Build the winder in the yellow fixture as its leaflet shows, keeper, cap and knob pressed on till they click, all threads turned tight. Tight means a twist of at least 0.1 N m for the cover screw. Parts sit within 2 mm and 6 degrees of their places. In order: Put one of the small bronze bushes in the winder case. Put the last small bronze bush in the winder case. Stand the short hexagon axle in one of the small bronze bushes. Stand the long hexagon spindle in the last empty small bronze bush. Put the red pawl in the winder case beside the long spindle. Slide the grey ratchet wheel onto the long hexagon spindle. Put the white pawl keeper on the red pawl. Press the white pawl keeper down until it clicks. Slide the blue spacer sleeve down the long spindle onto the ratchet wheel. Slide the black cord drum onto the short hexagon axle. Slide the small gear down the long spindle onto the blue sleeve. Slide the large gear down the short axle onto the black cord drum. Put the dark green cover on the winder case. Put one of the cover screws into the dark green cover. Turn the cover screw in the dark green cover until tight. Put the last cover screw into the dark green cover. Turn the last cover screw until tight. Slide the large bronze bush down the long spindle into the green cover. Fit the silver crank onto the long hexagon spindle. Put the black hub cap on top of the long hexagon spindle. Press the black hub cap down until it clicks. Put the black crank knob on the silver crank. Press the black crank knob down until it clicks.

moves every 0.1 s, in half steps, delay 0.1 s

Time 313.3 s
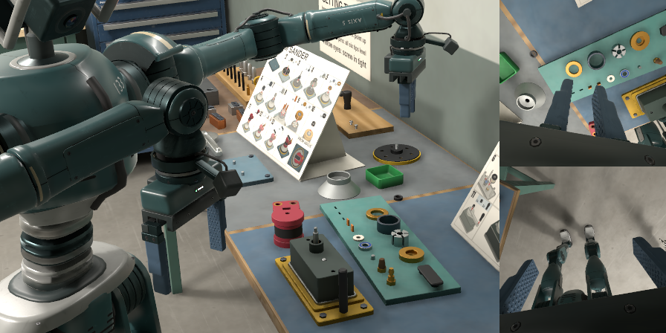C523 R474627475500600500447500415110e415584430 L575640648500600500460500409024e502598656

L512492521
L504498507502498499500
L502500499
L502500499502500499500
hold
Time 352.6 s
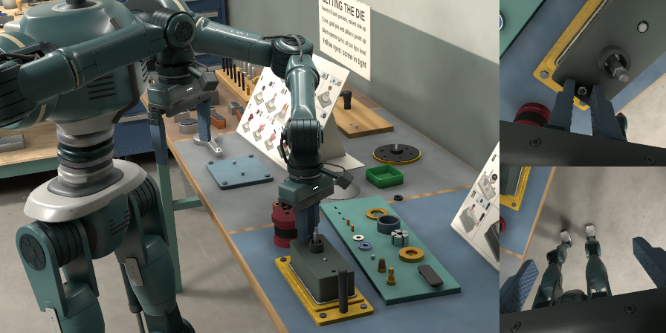C523 R463627577500600500444500417110e403584534 L516689603500600500436500423019e515616677

L500500500500388500500
L500500500500390500500
L500500500500390500500
L500500500500388500500e500500500
L500500500500388500500
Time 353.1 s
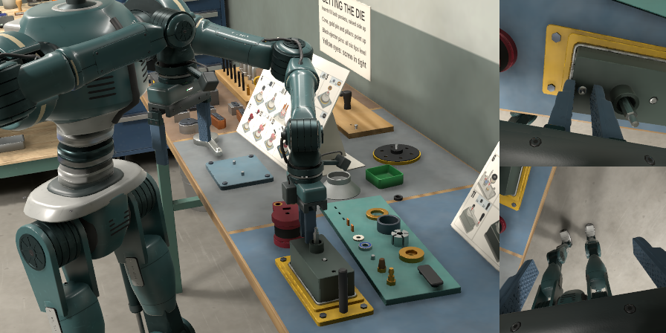C523 R463627577500600500444500417110e403584534 L516689603500600500535500406019e515618677

L500500500500396500500
L498502501500436500500
L500500500500478500500
hold
L500500500500500500481
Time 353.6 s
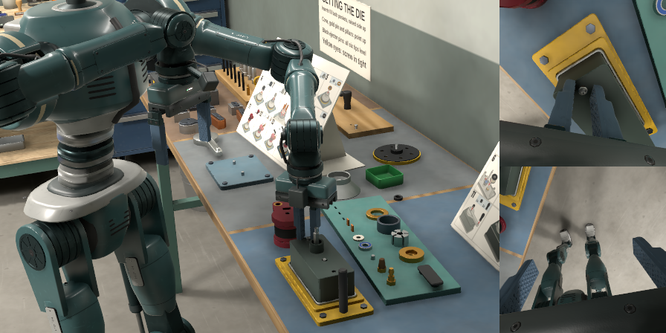C523 R463627577500600500444500417110e403584534 L516689603500600500587500452019e515618677

hold
hold
hold
L500500500500508500500
L500500500500546500500
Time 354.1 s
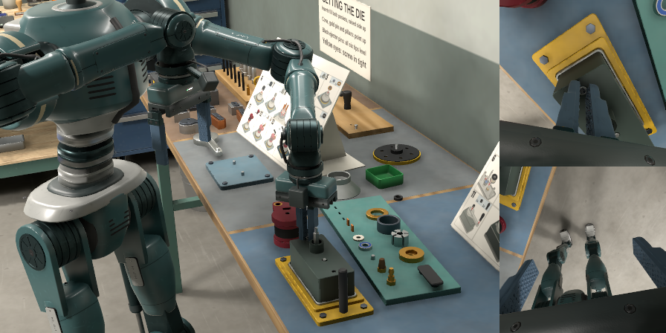C523 R463627577500600500444500417110e403584534 L516689603500600500587500451009e515618677

L500500500502588499500
L500500500502608499500
L500500500500612500500
L500500500500610500500
L500500500500612500500
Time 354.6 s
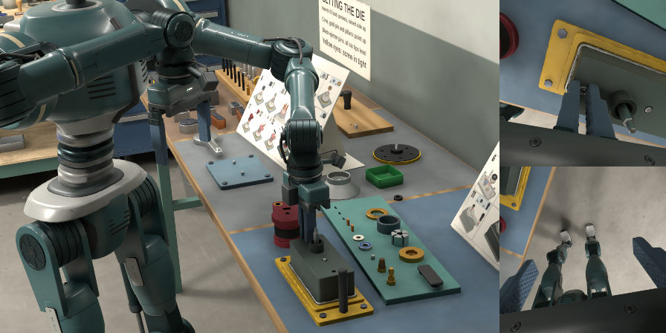C523 R463627577500600500444500417110e403584534 L516689604500600500530500405009e515617677

L500500500500612500500
L500500500500612500500
L500500500500612500500
L500500500500612500500
L500500500500610500500
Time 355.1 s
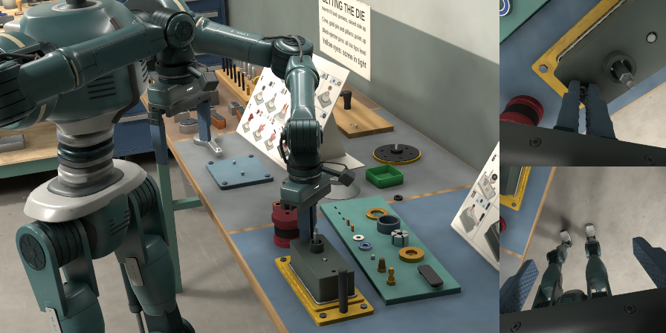C523 R463627577500600500444500417110e403584534 L516689604500600500432500426009e515616677

L500500500502610499500
L500498500502612499500
L500498500500612500500
L499498498500610500500
L499498498500610500500
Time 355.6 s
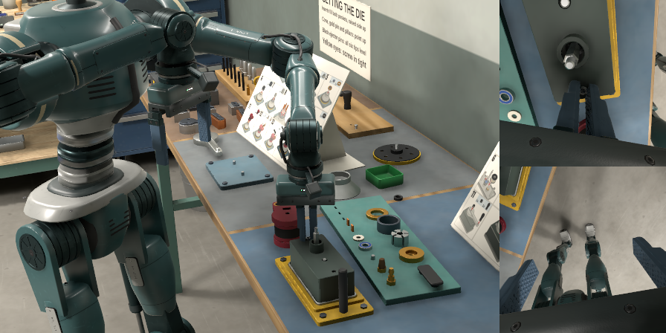C523 R463627577500600500444500417110e403584534 L516690604500600500405500532009e515615677

L499498498501612502500
L500498500501612502500
L500498500500610500500
L500498500500610500500e501490497
L499498498500610500500
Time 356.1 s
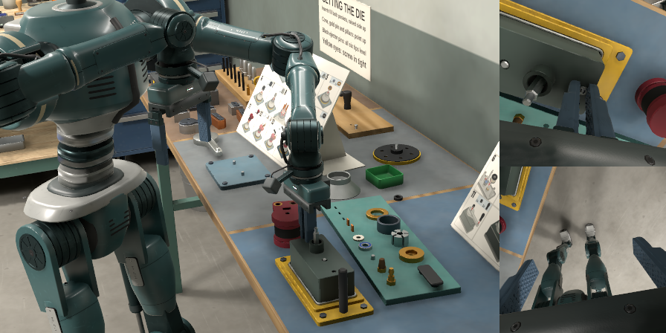C523 R463627577500600500444500417110e403584534 L516690604500600500480500598009e515613676

L499498498500612500500
L500498500500612500500
L500498500500612500500
L500498500500612500500
L500498500500604500500
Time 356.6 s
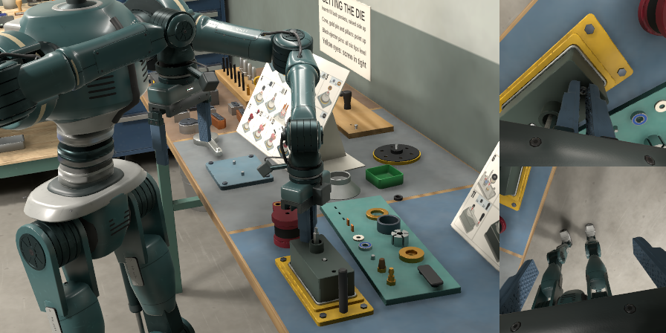C523 R463627577500600500444500417110e403584534 L516690604500600500575500566009e515612676

L500498500500564500500
hold
L500498500500504500500
hold
hold
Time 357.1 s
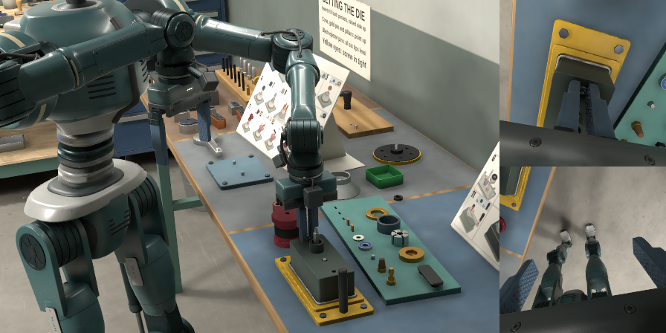C523 R463627577500600500444500417110e403584534 L516690604500600500595500533009e515612676

L500498500500500500510
hold
hold
hold
L500500500500492500500
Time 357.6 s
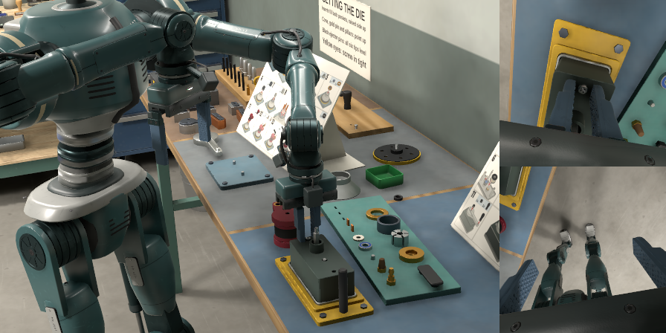C523 R463627577500600500444500417110e403584534 L516689603500600500595500532019e515612676

L500500500500452500500
L498500501500412500500
L498502501500392500500
L500502500500390500500
L500500500500388500500e500500500
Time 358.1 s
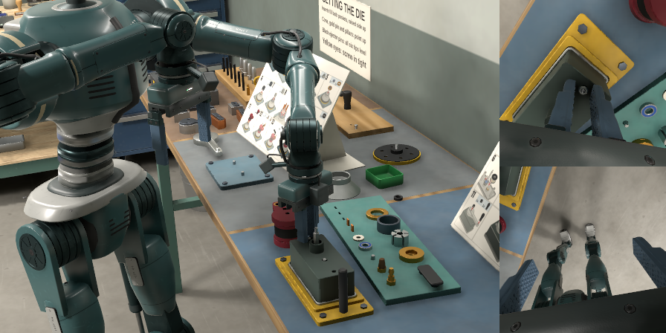C523 R463627577500600500444500417110e403584534 L516689604500600500564500577019e515613676

L500500500500388500500
L500500500500388500500
L500500500500390500500
L500500500500390500500
L500500500500388500500
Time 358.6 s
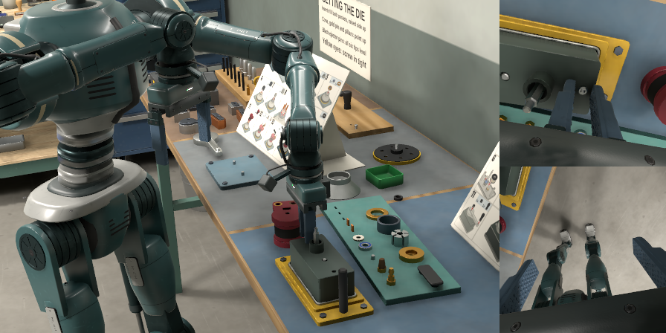C523 R463627577500600500444500417110e403584534 L516689604500600500465500594019e515613676

L500500500499388498500
L500500500499388498500e501498502
L500500500500390500500
L500498500500390500500
L500500500500388500500
